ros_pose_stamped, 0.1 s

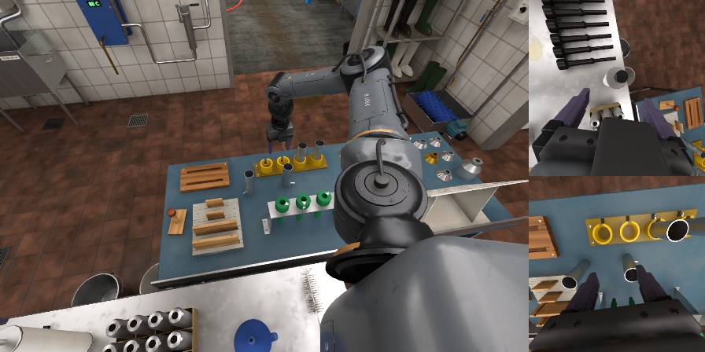R 194 -747 221, 0 0 -100, -92 -39 0, 66. L 667 -1 425, 40 -14 -91, -7 -99 12, 94. Base. Head -83 54. Camera 169 -73 935, 7 -59 -80, -99 -12 0
right_pose: {position: {x: 0.1935, y: -0.7475, z: 0.2211}, orientation: {x: 0.832, y: -0.555, z: 0.000, w: 0.001}}
right_gripper: {position: 0.0663}
left_pose: {position: {x: 0.6673, y: -0.0010, z: 0.4251}, orientation: {x: 0.976, y: -0.024, z: 0.207, w: 0.069}}
left_gripper: {position: 0.0940}
base: {forward: 0.0000, left: 0.0000, turn_left: 0.000}
head: {pan: -1.447, tilt: 0.935}

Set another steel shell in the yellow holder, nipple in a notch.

right_pose: {position: {x: 0.1594, y: -0.7246, z: 0.1891}, orientation: {x: 0.807, y: -0.590, z: -0.003, w: -0.002}}
left_pose: {position: {x: 0.6673, y: -0.0011, z: 0.4251}, orientation: {x: 0.976, y: -0.024, z: 0.207, w: 0.068}}
base: {forward: 0.0000, left: -0.0001, turn_left: 0.000}
